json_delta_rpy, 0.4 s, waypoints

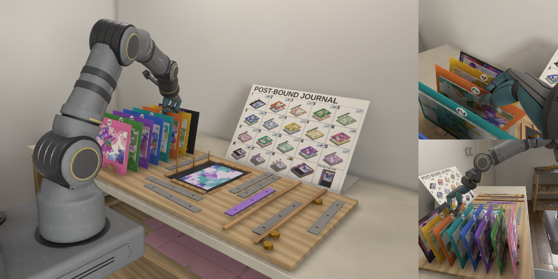R 563 250 987, -6 45 -89, 100 0 -6, 0, tips 13 35 104, 18 43 105, 3 43 105. Base. Camera -279 -631 1254, 75 60 -28, 64 -77 5

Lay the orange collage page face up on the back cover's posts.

{"arm": {"position": {"x": 3.4, "y": -1.5, "z": 20.4}, "thumb": {"thumb_x": 4.8, "thumb_y": 32.0, "thumb_z": -19.0}, "index": {"index_x": -2.2, "index_y": -19.4, "index_z": -11.1}, "middle": {"middle_x": 1.7, "middle_y": -11.5, "middle_z": -6.9}}}
